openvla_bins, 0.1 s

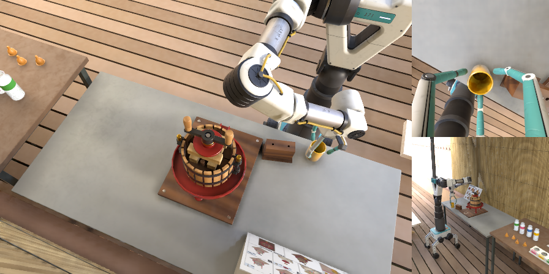R 428 45 1138, 2 48 88, -94 -29 18, 73, tips 0 -43 199, 37 21 199, -37 21 200. Base. Camera 1091, -2 -48 -88

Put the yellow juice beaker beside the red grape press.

128 128 128 128 128 128 98 128 130 128 126 127 128 130 127 128 128 128 128
